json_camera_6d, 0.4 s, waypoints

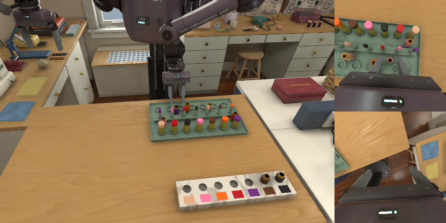R -449 -242 744, -1 75 66, -98 -13 13, 110. L 41 -49 870, 5 97 23, -99 7 -10, 41. Base. Camera 1500, 1 -75 -66
{"right": {"position": [-0.449, -0.242, 0.744], "rotation": [-0.178, 0.651, -0.738, -0.984, -0.126, 0.127], "gripper": 0.110}, "left": {"position": [0.041, -0.049, 0.870], "rotation": [0.109, 0.219, -0.970, -0.993, 0.071, -0.096], "gripper": 0.041}, "base": [0.000, 0.000, 0.000]}

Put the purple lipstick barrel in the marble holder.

{"right": {"position": [-0.449, -0.242, 0.744], "rotation": [-0.178, 0.651, -0.738, -0.984, -0.127, 0.126], "gripper": 0.110}, "left": {"position": [0.041, -0.018, 0.896], "rotation": [0.110, 0.220, -0.969, -0.993, 0.070, -0.096], "gripper": 0.041}, "base": [0.000, 0.000, 0.000]}
